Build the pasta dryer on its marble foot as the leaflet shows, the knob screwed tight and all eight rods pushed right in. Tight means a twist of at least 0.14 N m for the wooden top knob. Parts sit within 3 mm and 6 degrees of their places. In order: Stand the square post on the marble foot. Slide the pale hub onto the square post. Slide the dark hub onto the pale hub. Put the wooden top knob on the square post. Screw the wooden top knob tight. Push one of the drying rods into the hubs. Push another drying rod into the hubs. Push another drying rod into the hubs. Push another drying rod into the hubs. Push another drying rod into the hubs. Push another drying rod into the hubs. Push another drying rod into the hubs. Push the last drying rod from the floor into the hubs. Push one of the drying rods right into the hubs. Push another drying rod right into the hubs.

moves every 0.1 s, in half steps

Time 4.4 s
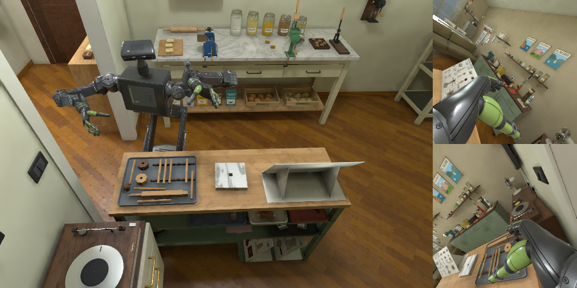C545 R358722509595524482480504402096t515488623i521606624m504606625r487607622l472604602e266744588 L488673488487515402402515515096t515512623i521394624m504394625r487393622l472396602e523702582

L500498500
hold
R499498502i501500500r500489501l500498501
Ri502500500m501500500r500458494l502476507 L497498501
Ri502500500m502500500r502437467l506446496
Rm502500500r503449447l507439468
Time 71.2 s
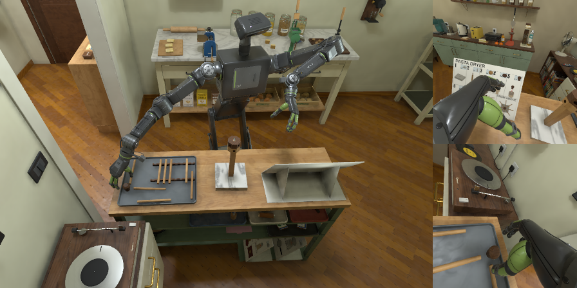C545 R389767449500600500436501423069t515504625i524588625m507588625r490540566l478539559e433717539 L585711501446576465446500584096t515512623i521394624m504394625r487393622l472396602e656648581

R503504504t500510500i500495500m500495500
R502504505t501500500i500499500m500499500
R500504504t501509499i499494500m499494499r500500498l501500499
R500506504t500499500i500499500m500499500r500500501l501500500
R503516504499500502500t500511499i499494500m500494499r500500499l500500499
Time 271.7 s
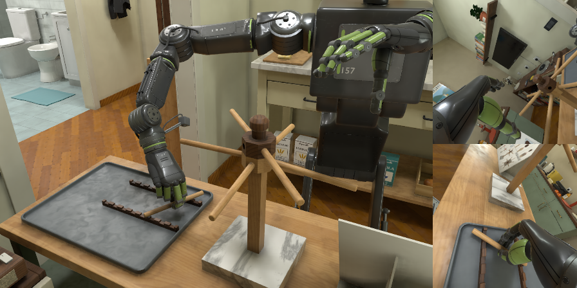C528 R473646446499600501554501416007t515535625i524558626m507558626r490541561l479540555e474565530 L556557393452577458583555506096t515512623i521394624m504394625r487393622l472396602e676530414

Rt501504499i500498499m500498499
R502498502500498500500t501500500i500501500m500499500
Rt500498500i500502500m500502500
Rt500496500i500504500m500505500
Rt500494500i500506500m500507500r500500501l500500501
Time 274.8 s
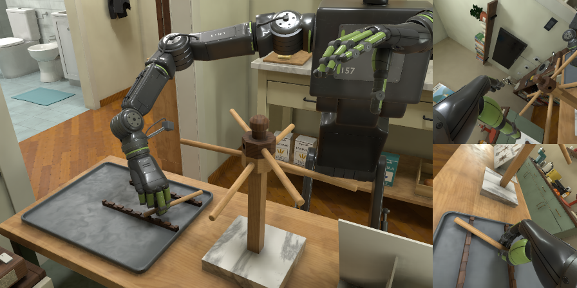C528 R464646440500600501555500416008t515535625i524559626m506559626r491540562l479539556e474570523 L556557393452577458583555506096t515512623i521394624m504394625r487393622l472396602e677530414

Rr499501498l500501498
hold
hold
R502494502t501509497i499496498m500497498r500501498l500500499
R502490502m500496498l500501498
R502480500r500501498
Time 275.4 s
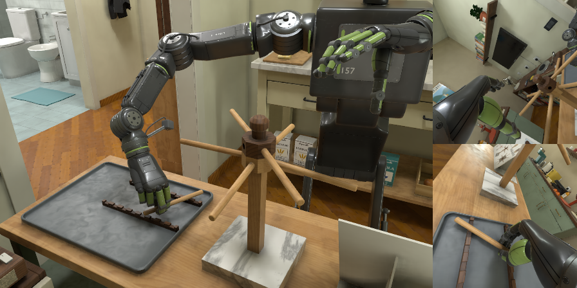C528 R464645441500600501555500416008t515536624i524559625m506559625r490541559l478541553e474570523 L556557393452577458583555506096t515512623i521394624m504394625r487393622l472396602e677530414

R502470500i499495499r500501498l500501498
R502456502
R504444502498500500500
R506428500
R508412499498502498500
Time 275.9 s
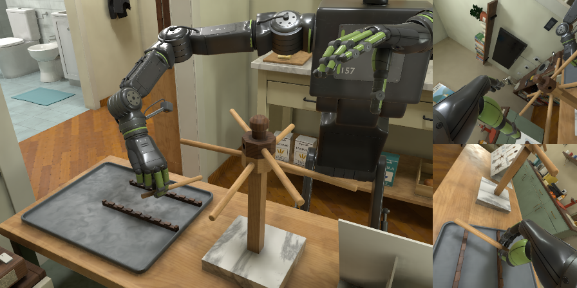C528 R464630440500600499555499416008t515536624i524558626m506559625r490542557l478542552e473565526 L556557393452577458583555506096t515512623i521394624m504394625r487393622l472396602e677530414

R512402497496502498500
R514398497494502498500
R514396497494502496500
R514396497494502496500
R514394495494502496500
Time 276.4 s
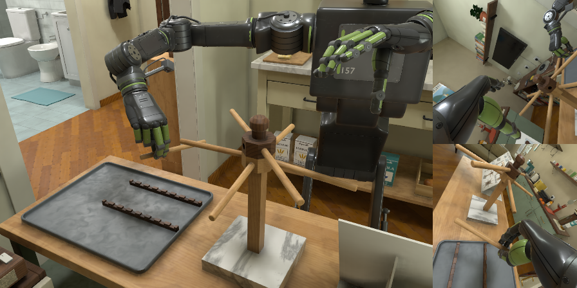C528 R468603439502600493553493415008t515536624i524558626m506559625r490542557l478542552e474560532 L556557393452577458583555506096t515512623i521394624m504394625r487393622l472396602e677530414

R516394495496502496500
R516396497496502498500
R516398497494502498500
R520400495492502497500e497490486
R528412492492504495500e499488488 Le498498500
